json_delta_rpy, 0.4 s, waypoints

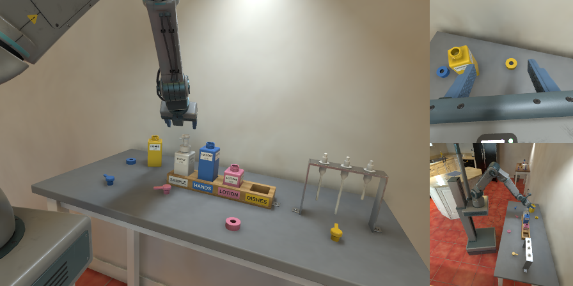R 683 -159 195, 79 6 -60, 7 -100 0, 78. Base. Camera -173 -338 367, 96 7 -26, 9 -99 8

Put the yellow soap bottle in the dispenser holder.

{"arm": {"position": {"x": 58.7, "y": 113.2, "z": -52.0}, "rotation": {"roll": 0.4, "pitch": -1.7, "yaw": 12.0}}}
